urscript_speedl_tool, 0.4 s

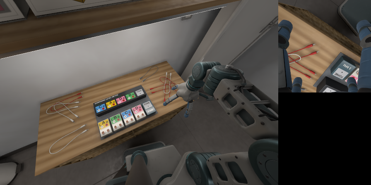R 249 522 241, 0 100 0, -98 0 -22, 160, tips 0 -93 158, 93 0 158, 0 93 158, -93 0 158. Base. Head 78 60. Camera 699, 0 87 50, 100 0 0

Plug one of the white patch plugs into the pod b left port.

speedl(in_tool([0.000, 0.000, 0.000, 0.00, 0.00, 0.00]), a=5)
rq_move(0)
set_thumb([0.000, 0.000, 0.000])
set_index([0.000, 0.000, 0.000])
set_middle([0.000, 0.000, 0.000])
set_ring([0.000, 0.000, 0.000])
set_base([-0.299, -0.014, 0.240])
set_head([0.00, 0.00])
